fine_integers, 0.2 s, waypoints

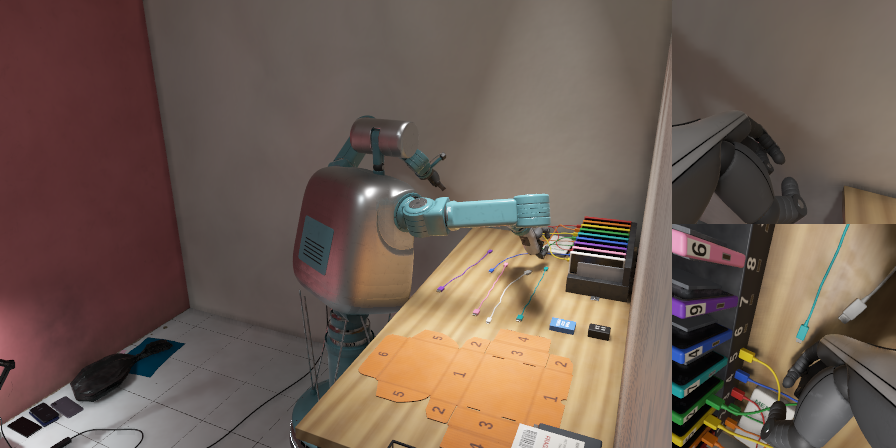R 636 -286 82, 99 5 -16, -15 -11 -98, 10, tips 18 29 106, 18 65 108, 6 43 75. L 549 153 189, 57 -25 -79, -40 -92 0, 10, tips 17 -29 106, 17 -65 108, 6 -43 74. Base. Camera -854 -1411 804, 47 81 -34, 85 -52 -5
63633,-28616,8185,-14332,12273,-11620,1048,1770,2874,10628,1793,6535,10790,618,4308,7457,54860,15274,18902,27901,-5883,9656,1026,1739,-2888,10649,1744,-6508,10782,643,-4319,7428,0,0,0

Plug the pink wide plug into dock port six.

61857,-27621,8012,-17299,10872,-10049,1086,1774,2829,10714,1794,6540,10785,614,4310,7469,54866,15270,18889,27910,-5882,9653,1061,1744,-2879,10650,1721,-6539,10833,641,-4329,7451,5,-10,-6
